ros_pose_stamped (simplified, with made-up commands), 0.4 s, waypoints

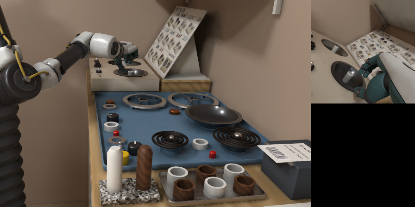R 498 -265 111, 56 19 -81, 78 21 58, 29, tips 15 25 125, 23 69 126, 7 69 125, -10 41 65, -22 40 58. Base. Camera -422 -1060 369, 78 54 -32, 59 -81 6
pose: {position: {x: 0.4978, y: -0.2648, z: 0.1108}, orientation: {x: 0.574, y: 0.759, z: 0.254, w: 0.174}}
gripper: {position: 0.0292}
thumb: {thumb_x: 0.0147, thumb_y: 0.0246, thumb_z: 0.1247}
index: {index_x: 0.0234, index_y: 0.0688, index_z: 0.1258}
middle: {middle_x: 0.0068, middle_y: 0.0687, middle_z: 0.1254}
ring: {ring_x: -0.0099, ring_y: 0.0411, ring_z: 0.0648}
little: {little_x: -0.0218, little_y: 0.0396, little_z: 0.0581}
base: {forward: 0.0000, left: 0.0000, turn_left: 0.000}

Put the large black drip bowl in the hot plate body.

pose: {position: {x: 0.4451, y: -0.3950, z: 0.1105}, orientation: {x: 0.736, y: 0.608, z: 0.195, w: 0.223}}
gripper: {position: 0.0296}
thumb: {thumb_x: 0.0149, thumb_y: 0.0247, thumb_z: 0.1243}
index: {index_x: 0.0233, index_y: 0.0691, index_z: 0.1259}
middle: {middle_x: 0.0067, middle_y: 0.0691, middle_z: 0.1259}
ring: {ring_x: -0.0099, ring_y: 0.0401, ring_z: 0.0658}
little: {little_x: -0.0211, little_y: 0.0386, little_z: 0.0594}
